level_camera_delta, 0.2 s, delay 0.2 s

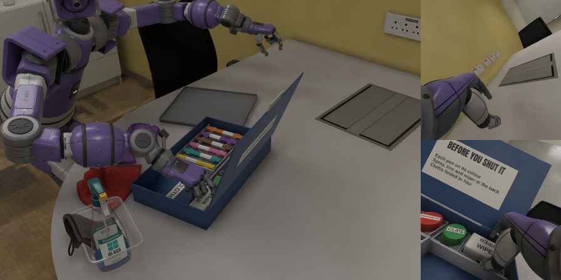R -55 785 893, 31 95 2, 83 -26 -49, 34, tips 16 13 124, 16 80 125, 6 45 63, -10 43 56. L 222 679 1634, 40 92 -2, -91 40 6, 27, tips 15 -18 125, 15 -76 126, 6 -44 74, -10 -40 66. Base. Camera 847, -2 56 83, 100 4 0

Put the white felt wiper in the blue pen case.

R494483500500500500513t498492500i499508500m500500500r500500500 L500500500t500500500i500500500m500500500r500500500 B500500500
